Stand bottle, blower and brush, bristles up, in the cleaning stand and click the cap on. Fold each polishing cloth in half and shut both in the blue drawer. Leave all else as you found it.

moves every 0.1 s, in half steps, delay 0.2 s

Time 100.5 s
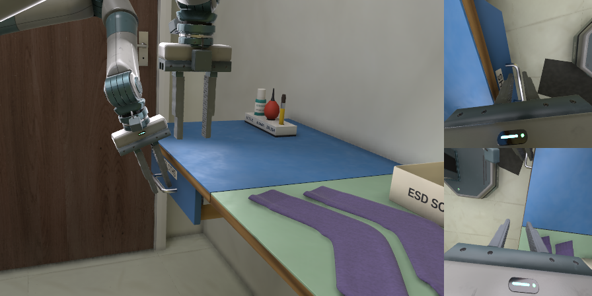C516 R489556462500600500592500538045e470475384 L469603516533593513414536465026e423489572

R501502502 L460394486500500500526e470410483
L465390486e465410486
L461394487e465414481
L465416488
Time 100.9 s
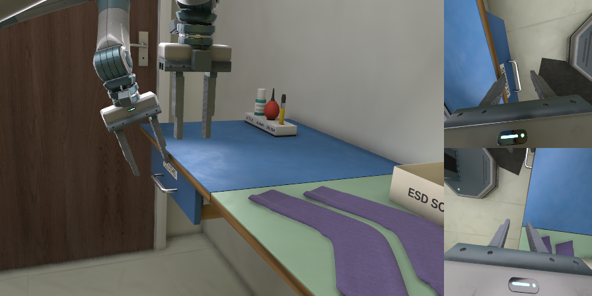C516 R489556462500600500592500538045e470475384 L463587513532594513414535464069e419476573

L474438492
L486466498
hold
hold
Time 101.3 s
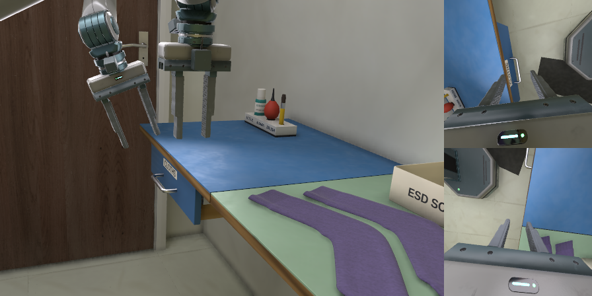C516 R489555462500600500592500538045e470475384 L457570511533593514414536464069e412464573

L501502502
hold
hold
hold
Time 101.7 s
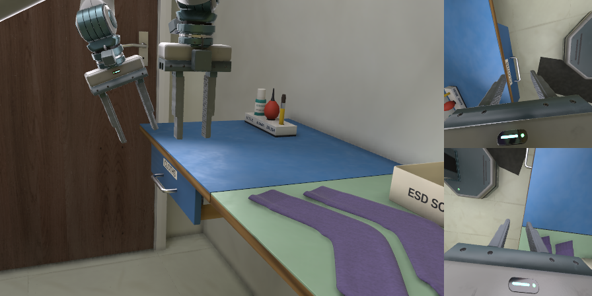C516 R489556462500600500592500538045e470475384 L456568511533593514414536464069e411462573

hold
hold
hold
hold
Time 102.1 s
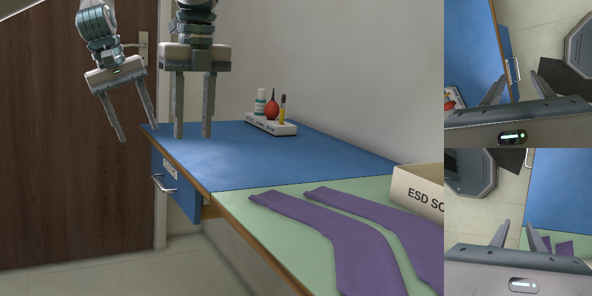C516 R489556462500600500592500538045e470475384 L456568511533593514414536464069e411462573

hold
hold
hold
hold
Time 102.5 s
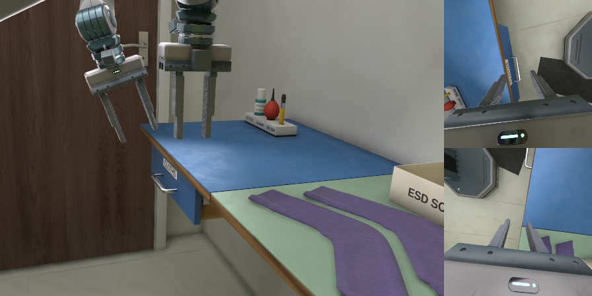C516 R489556462500600500592500538045e470475384 L456568511533593514414536464069e411462573

done
